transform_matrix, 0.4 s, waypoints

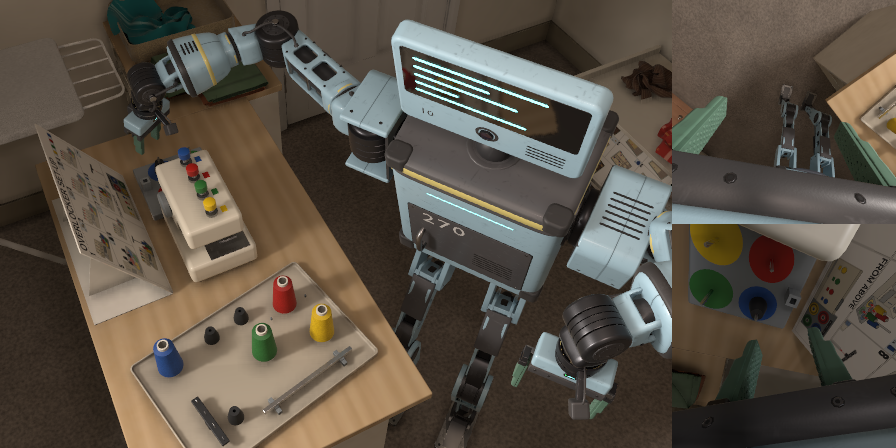R 140 -810 202, 1 -23 -97, 100 1 1, 48. L 388 254 407, 1 -1 -100, 7 -100 1, 110. Base. Camera 961 176 1430, -54 -30 -79, -50 87 1
right matrix: -0.011 1.000 0.012 0.140 0.974 0.014 -0.227 -0.810 -0.228 0.009 -0.974 0.202; gripper: 0.048
left matrix: 0.998 0.069 0.006 0.388 0.069 -0.998 -0.011 0.254 0.005 0.011 -1.000 0.407; gripper: 0.110
base: 0.000 0.000 0.000

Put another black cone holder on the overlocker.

right matrix: -0.204 0.977 0.068 0.241 0.941 0.215 -0.260 -0.713 -0.269 0.011 -0.963 0.241
left matrix: 0.998 0.069 0.006 0.388 0.069 -0.998 -0.012 0.254 0.005 0.012 -1.000 0.406
